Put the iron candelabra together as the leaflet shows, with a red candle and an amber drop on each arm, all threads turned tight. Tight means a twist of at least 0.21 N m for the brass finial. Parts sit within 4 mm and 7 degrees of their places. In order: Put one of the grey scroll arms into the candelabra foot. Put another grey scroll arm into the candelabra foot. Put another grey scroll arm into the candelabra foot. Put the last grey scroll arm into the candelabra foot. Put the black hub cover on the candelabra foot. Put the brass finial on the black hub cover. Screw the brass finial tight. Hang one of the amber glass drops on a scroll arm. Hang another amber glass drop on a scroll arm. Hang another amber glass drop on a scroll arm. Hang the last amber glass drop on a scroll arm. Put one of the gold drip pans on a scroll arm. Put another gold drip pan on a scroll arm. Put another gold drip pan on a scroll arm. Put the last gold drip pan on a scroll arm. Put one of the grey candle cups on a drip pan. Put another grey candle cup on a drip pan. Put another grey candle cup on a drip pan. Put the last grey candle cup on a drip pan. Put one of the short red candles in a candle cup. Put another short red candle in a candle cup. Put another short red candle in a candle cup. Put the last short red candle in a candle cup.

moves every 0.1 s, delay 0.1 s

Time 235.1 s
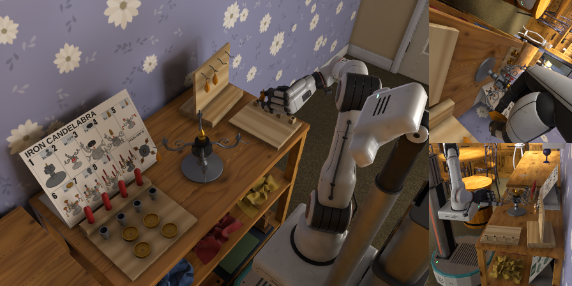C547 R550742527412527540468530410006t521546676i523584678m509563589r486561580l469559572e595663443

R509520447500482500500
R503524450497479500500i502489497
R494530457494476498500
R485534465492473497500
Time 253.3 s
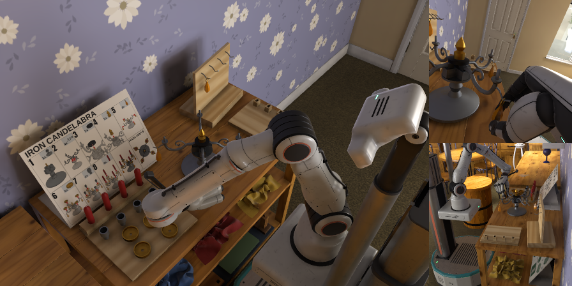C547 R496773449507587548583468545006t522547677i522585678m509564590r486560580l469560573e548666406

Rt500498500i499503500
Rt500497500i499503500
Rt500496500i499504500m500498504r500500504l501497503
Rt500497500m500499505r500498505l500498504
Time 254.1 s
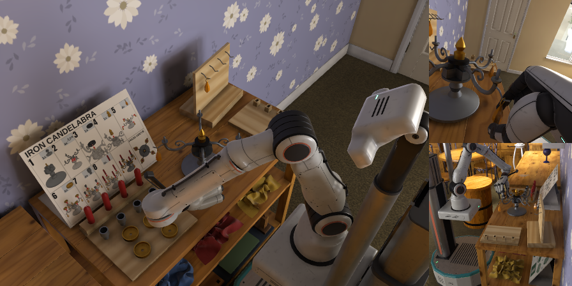C547 R496773449507587548583468545014t521541677i522592678m509562599r486557588l469556580e548666406

R500473488m500500503r500500503l501500502
R500459484501500500500m500500503l501500502
R501450490502499501500m500500503l500500502
R504446503503498502500m500500503r500500501
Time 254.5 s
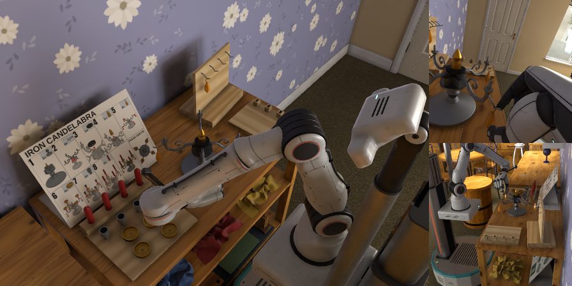C547 R496762444507587548583468546021t521537677i522596678m509562602r486557593l470556582e553663405

R508449520504497503500l501499502
R510456536505496504500
R511463548506496505500
R511470555507496505500
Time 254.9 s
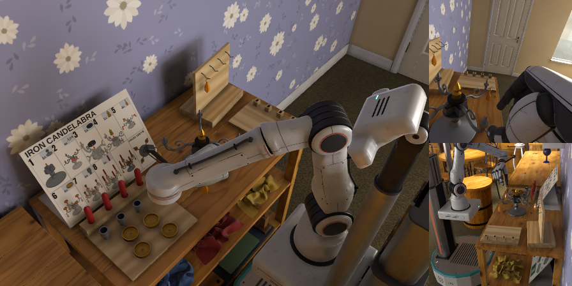C547 R498740452500585552582470549021t521537677i522596678m509562605r486557594l470555585e569658408

R511477558507496505500
R511483560507496505500
R510488561507496505500
R509492561506496505500
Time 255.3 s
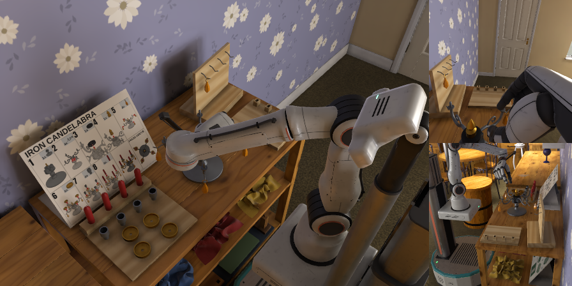C547 R502729477490581558581473552021t521537677i522596678m509562605r486557594l470555585e582657410

R508495560506496504500
R507499560506496504500
R505504559505497504500
R503507560505497504500
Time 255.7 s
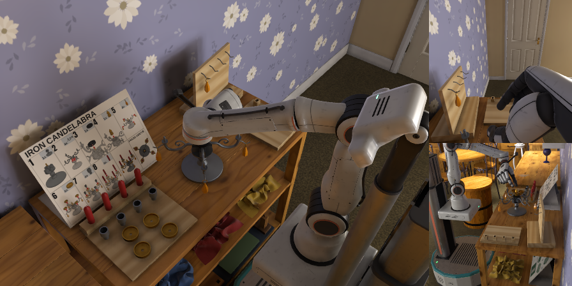C547 R504727503481576563579474555021t521537677i522596678m509562605r486557594l470555585e586656410

R501512560505497504500
R499517560504498504500
R496522557504498503500
R494525551503498503500
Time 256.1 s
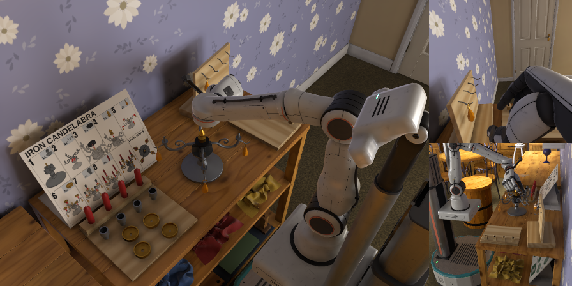C547 R504732530474571565578476557021t521537677i522596678m509562605r486557594l470555585e578657415

R493525541502499502500
R494520527
R496513515
hold
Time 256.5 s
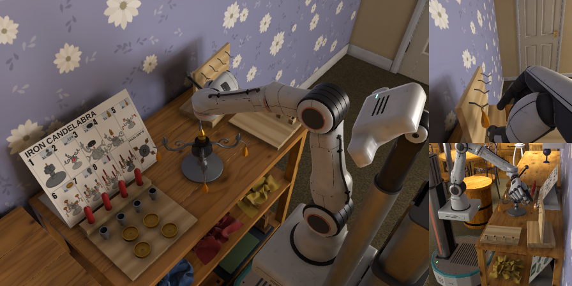C547 R501742548471569566578477558021t521537677i522596678m509562605r486557594l470555585e568660426

hold
hold
hold
R498506505
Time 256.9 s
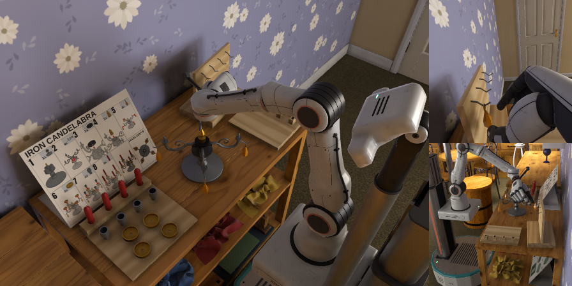C547 R500743549471569566578477558021t521537677i522596678m509562605r486557594l470555585e566661427

R496511511
R495513513
R495512512
R496510510
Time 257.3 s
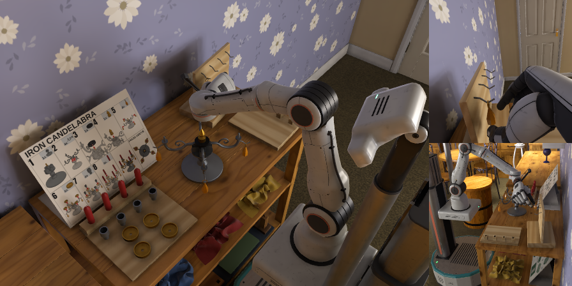C547 R499747553471569566578477558021t521537677i522596678m509562605r486557594l470555585e563663431

R497508509
R498504505
R500501501
hold
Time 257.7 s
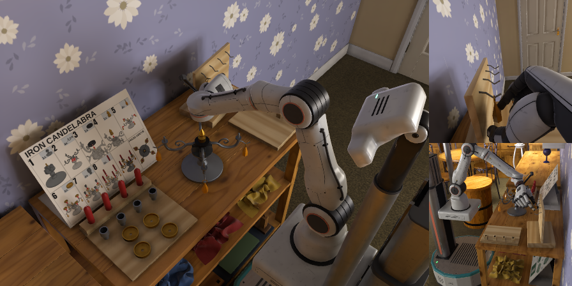C547 R497751557471569566578477558021t521537677i522596678m509562605r486557594l470555585e559665434

Rt500503500i500497500
Rt500506500i500495500
Ri500495500
Rt500505500i500495500
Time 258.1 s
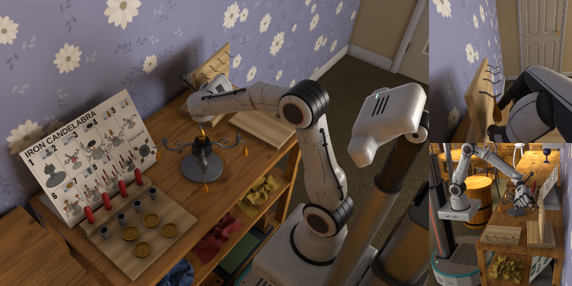C547 R497751557471569566578477558017t521539677i522594678m509562605r486557594l470555585e559665434

Rt500504500i500495500
Rt500504500i500495500
Rt500505500i500494500
Rt500505500i501494500
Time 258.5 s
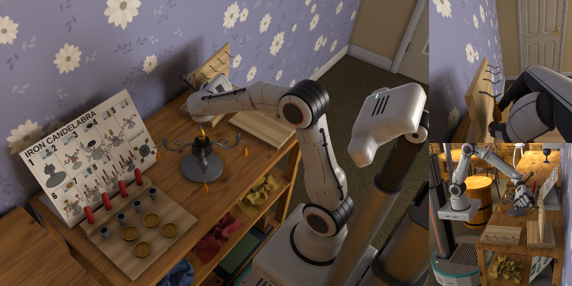C547 R497751557471569566578477558008t521545677i522587678m509562605r486557594l470555585e559665434

Rt500501499i500498499
Rt500505498i501495498m500500499r500500498l500501498
Rt500509497i501491497m500499495r500500496l501500496
Rt501510497i502490497r500500496l501501496
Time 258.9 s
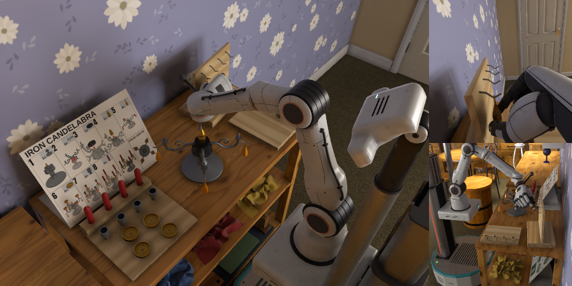C547 R497751557471569566578477558005t521547676i522585678m509562605r486557594l470555584e559665434

Rm500500495r500500496l501501496
Rm500500495r500500496l501501496
Rr500500496
Rm500500496r499501496l500501497
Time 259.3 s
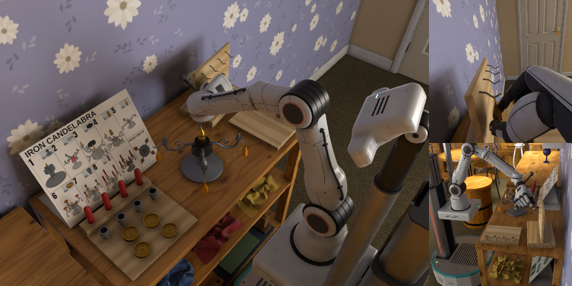C547 R497751557471569566578477558004t521548676i523584678m509562598r486557588l471557579e559665434

Rt502509498m500500496r499501496l500500497
Rm500500496r500501496l500501497
Ri501491497m500500496r500501496l500501497
R501499499
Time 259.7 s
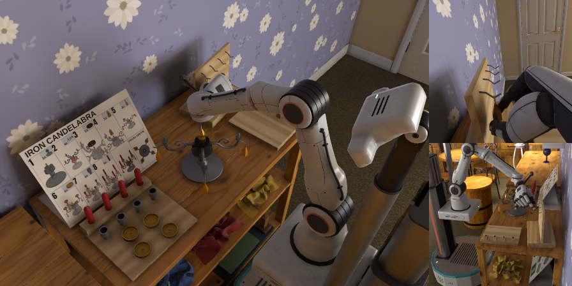C547 R497751557471569566578477558004t521548676i523584678m510562593r486558583l470557575e559665434

R501498499m500501497r499502498l500501498
hold
Rm500502499r499502499
hold
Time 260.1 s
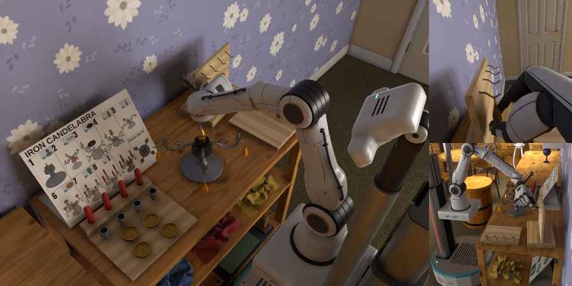C547 R497751557471569566578477558005t521548676i523584678m510564589r485560580l469559572e559665434

hold
R505494496
R510489493
R515487490
R516489490499499500500
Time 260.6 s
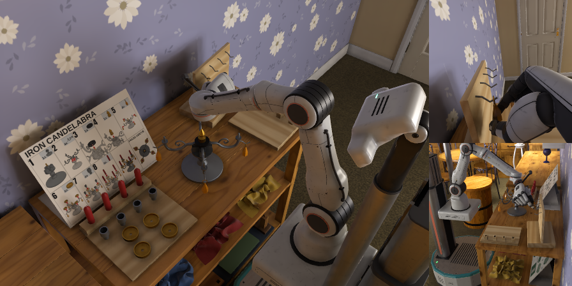C547 R499748555471569566578477558005t521548676i523584678m510564589r485560580l469559572e562663432

R512489489495494500500
R508488489491487500500
R507488489490481500500
R507489489491476500500
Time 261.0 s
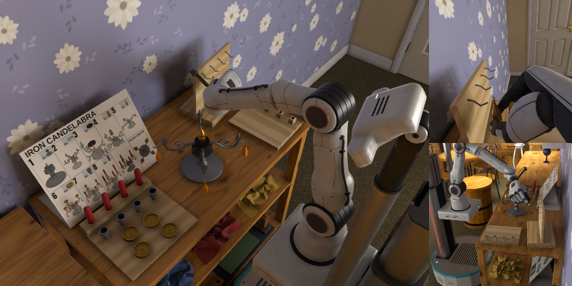C547 R503744550463574556569482570005t521548676i523584678m510564589r485560580l469559572e571659425

R506490489494473497500
R505491490497474494500
R503492492499479492500
R501493494500484491500
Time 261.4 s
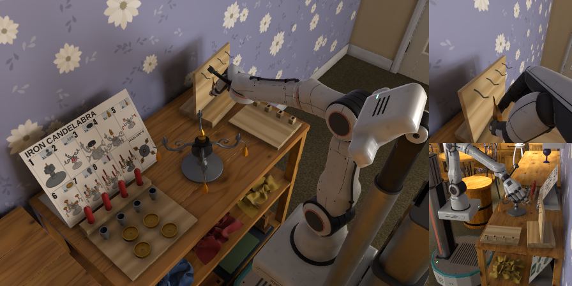C547 R505741544451581532537486592005t521548676i523584678m510564589r485560580l469559572e583657415

R500495495500487491500t503510498
R499496496499489491500
R499496497499491491500
R498497496498491491500
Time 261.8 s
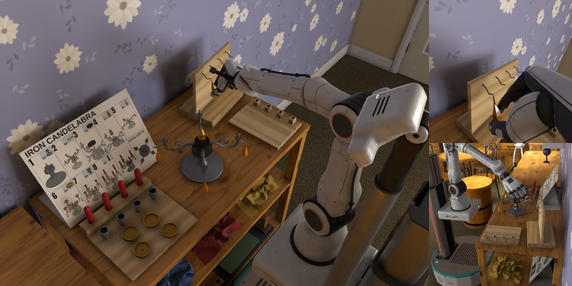C547 R505740541457587523518483597005t522548677i523584678m510564589r485560580l469559572e585656413

R497498496497490492500
R497498496496490492500
R497498496495490492500
R497499496494489493500
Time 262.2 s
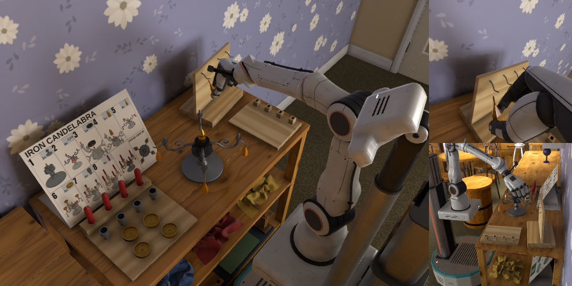C547 R504739539466593513502487599005t522548677i523584678m510564589r485560580l469559572e584657414

R497500497494488495500
R497500497494488497500
R496500496493487499500
R497501496493486500500
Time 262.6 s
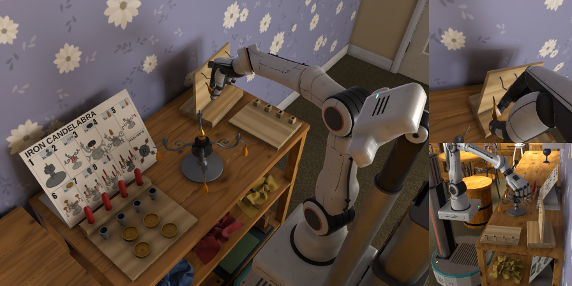C547 R502740537472596498484497599005t522548677i523584678m510564589r485560580l469559572e582657419

R498502497494486503500
R498503497494486506500
R498504496495486508500
R499505497497486510500
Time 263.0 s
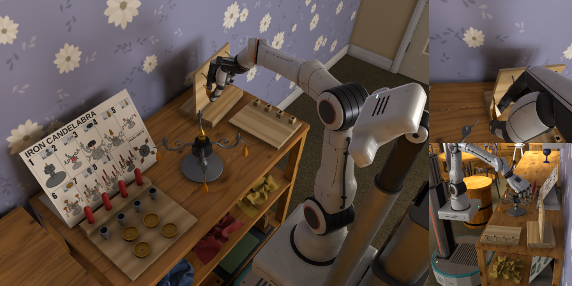C547 R500741535469593483463505593005t522548677i523584678m510564589r485560580l469559572e580658425

R500507497500487511500
R500508497502489512500
R501509497503490513500
R501509497505490513500
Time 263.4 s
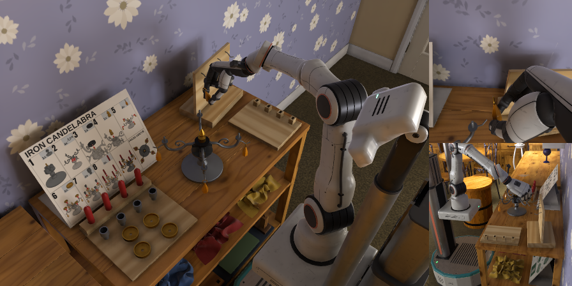C547 R499743533458588477446496584005t522548677i523584678m510564589r485560580l469559572e580659429

R501511498507492513500
R501512498509493512500
R502513498510494511500
R501514499512494510500
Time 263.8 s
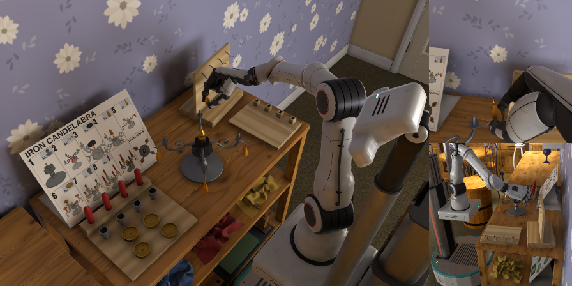C547 R498748533445581481438476575005t522548677i523584678m510564589r485560580l469559572e581660434

R501515501514495509500
R501518502515496508500
R500522504516495507500
R498525508516494506500
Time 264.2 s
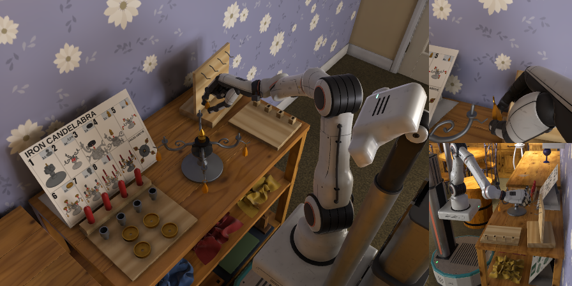C547 R498755534436577494437453562005t522548677i523584678m510564589r485560580l469559572e581662439

R494525512514491506500
R490524514511487508500
R484519512505485510500
R481512509501485512500
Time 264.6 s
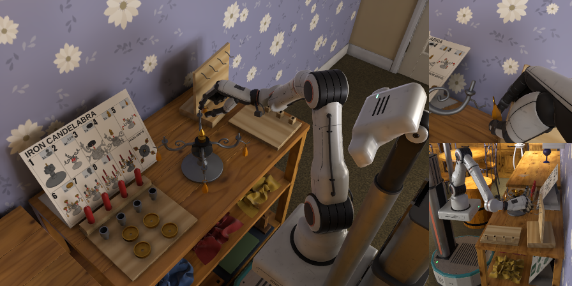C547 R495764539430572499435437544005t522548677i523584678m510564589r485560580l469559572e578670456

R482507503499487511500
R486504499498490509500
R492500497
R497500498
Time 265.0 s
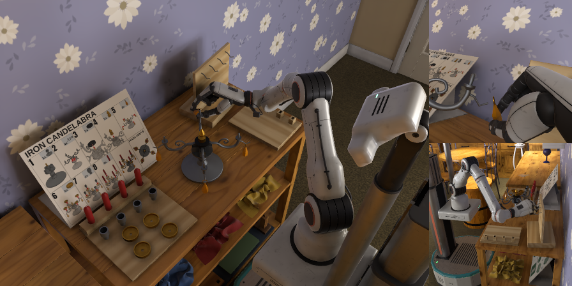C547 R486768541421559483439427531005t522548677i523584678m510564589r485560580l469559572e574684472

R500498499500500501500
Rt503510497i500492498
hold
hold
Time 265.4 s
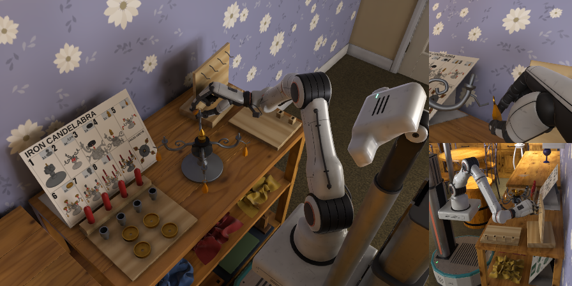C547 R486767541421559483439427531005t522548677i522585678m510564589r485560580l469559572e574685473

R501501498498501500500
R501503497497501499500
R501503495498501499500
R501502495
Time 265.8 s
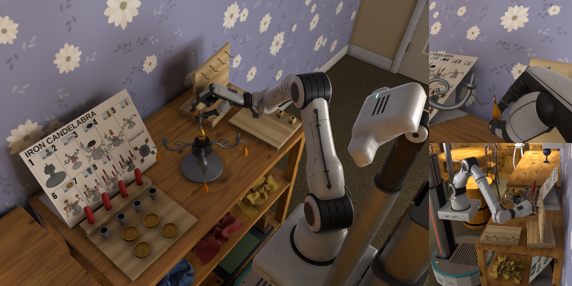C547 R486768540421559482439428533005t523549676i522585678m510564589r485560580l469559572e574685473

R501501494
R501501494
R500501494
R501501495
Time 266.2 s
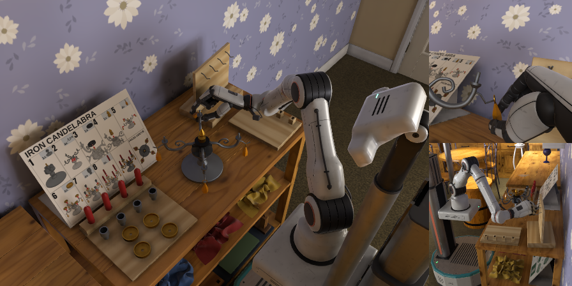C547 R487769538421559482439428534005t523549676i522585678m510564589r485560580l469559572e574684472

R501502495
R501502494
R501501495498499499500t501509497i502490497
R501500496496499497500
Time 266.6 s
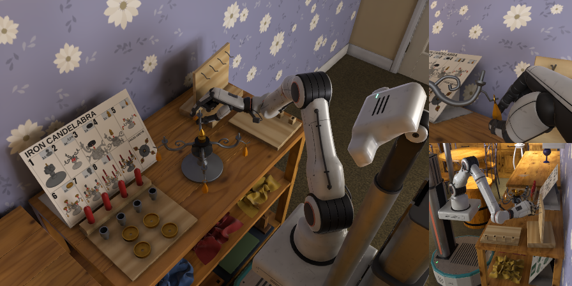C547 R487771536421559482439428534005t523549676i522585678m510564589r485560580l469559572e574683472

R501500497495499496500
R501501497494498495500
R501501497493497495500
R501501497492498495500
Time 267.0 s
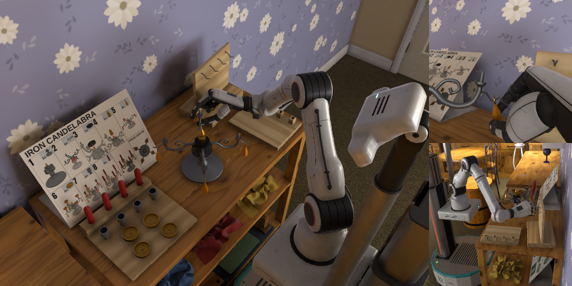C547 R487772535426562475434436538005t522548676i523585678m510564589r485560580l469559572e574683471

R501501497492498495500
R501500497493498495500
R501501497493498495500
R501501497493498495500
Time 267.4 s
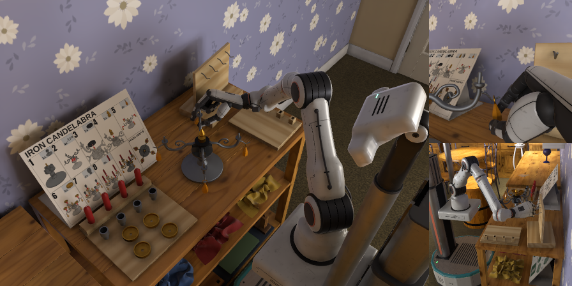C547 R488773533431563464428446544005t522548676i523585678m510564589r485560580l469559572e574683471

R501501497493498496500
R501501498494498496500
R501500499
R501499499499500499500
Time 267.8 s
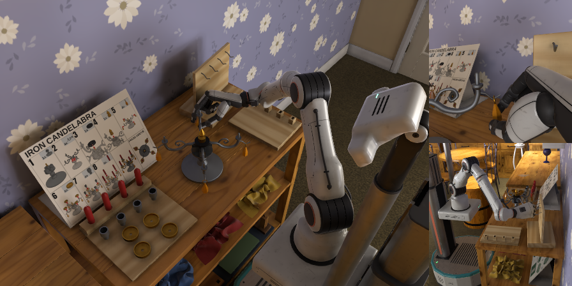C547 R488774532436564456423455546005t522548676i523585678m510564589r485560580l469559572e573684472

hold
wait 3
R500499498
R499499498500500501500
hold
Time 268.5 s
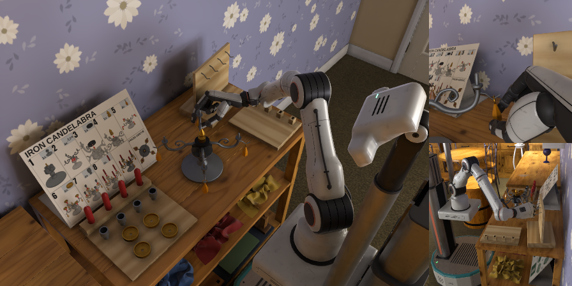C547 R488774532437564456423456547005t522548676i523585678m510564589r485560580l469559572e573684472

hold
hold
R501499499t501507498i501493498
Rt500502499i500498499
Rt500499500i500501500
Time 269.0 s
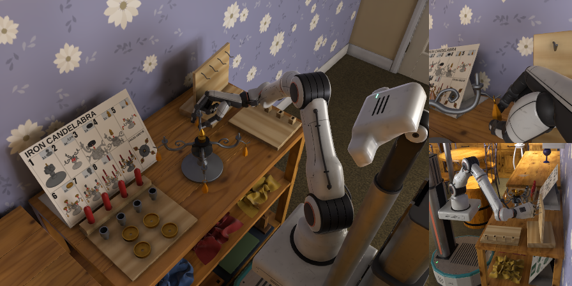C547 R488774532436563456424455547005t522548676i523585678m510564589r485560580l469559572e573684472

Rt500499500
Rt501499500i500502500
Rt500498500i499503500
Rt500495500i499505500m500499502r500499502l500499502
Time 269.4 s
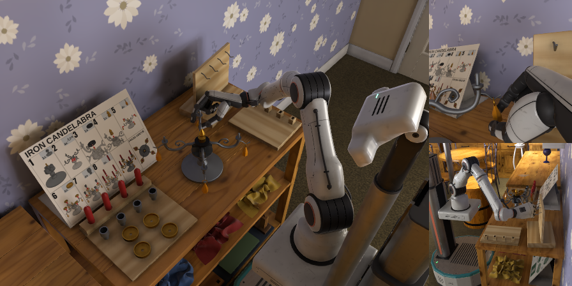C547 R488774532436563456424455547008t522546676i523587678m510564589r485560580l469559572e573684472

Rm499501505r501496504
Ri499503500m499500507r500498508l500499506
Rt499499500m500499505r500499506l502496506
R501499499501500500500t499497500i499502500m500498509r500500504l501498507
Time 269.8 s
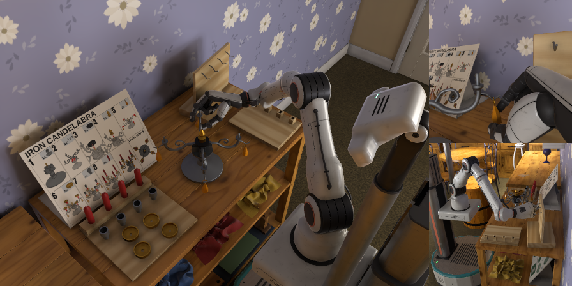C547 R488774532436563456424455547015t522541676i522592678m509564594r486557584l468558575e573684472

R504497499505501502500t500495501i500504500r500500503l500501504
R508494499510503506500i500503500m499500507r500500503l500501504
R512491498515504509500t500498500r500500503
R513491498517505510500m500500502r500500503
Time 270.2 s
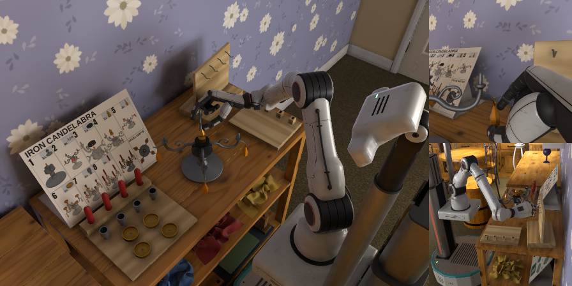C547 R490772532431563465428446543021t522537677i522596678m509562604r486557591l469556583e574682471

R510489497515504508500r500500503l501499501
R507486495512502502500m500500501
R501480491509501494500
R496476488505500488500
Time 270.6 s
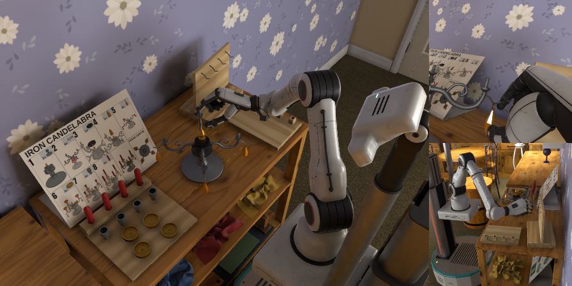C547 R493768532425563482435433535021t521537677i522597678m509562605r486557594l470555584e577678466

R495477489503499487500
R497482492503500489500
R499490496502500494500
R500496498
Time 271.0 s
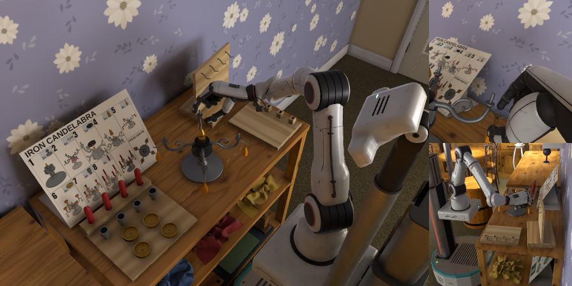C547 R492760528437576486424443531021t521537676i522597678m509561605r486557594l470555585e578668452

hold
hold
hold
hold
Rt500494501i500507501m500500506
